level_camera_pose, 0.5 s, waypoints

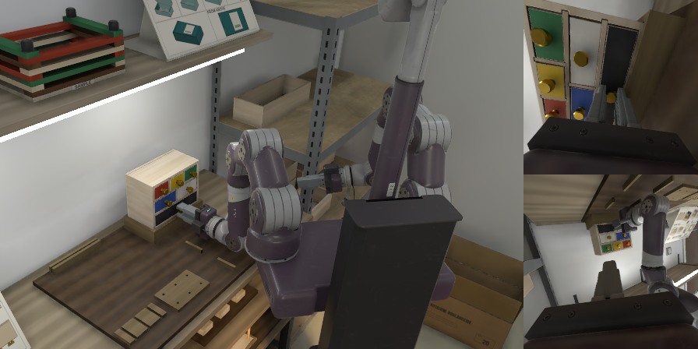R 191 831 1364, -97 26 5, -6 -1 -100, 0. L -177 956 1348, -83 1 56, 0 100 -1, 19. Base. Camera 1042, 4 51 86, 100 -8 0
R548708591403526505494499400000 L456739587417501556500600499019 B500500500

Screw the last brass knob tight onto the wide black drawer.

R548708591403526505495499400000 L457739586417500556469583454000
